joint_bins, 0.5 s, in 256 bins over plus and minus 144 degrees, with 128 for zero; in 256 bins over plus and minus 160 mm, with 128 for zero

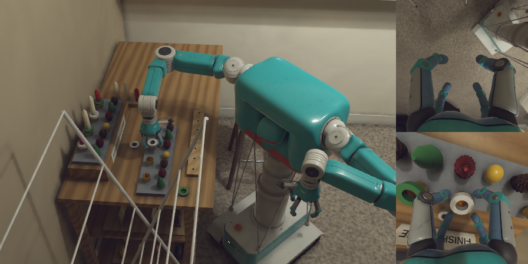R joints 65 75 -61 106 89 -86 29, 458 -351 825, 1 1 -100, 96 28 1, 57, tips 0 -35 123, 35 0 123, 0 35 123, -35 0 123. L joints 57 91 -26 135 -68 102 -27, 306 337 963, -1 1 -100, 0 -100 -1, 70, tips 0 42 123, 41 0 123, 0 -41 123, -42 0 123. Torso joints 335. Base. Camera 1087 751 2100, -45 -56 -70, -78 63 0

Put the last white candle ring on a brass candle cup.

130 127 128 114 129 127 125 116 128 128 128 128 128 128 128 128 128 128 128 128 128 128 128 128 128 128 128 142 128 128 128 128 128 128 128 128 128 128 128 128 130 128 128 128
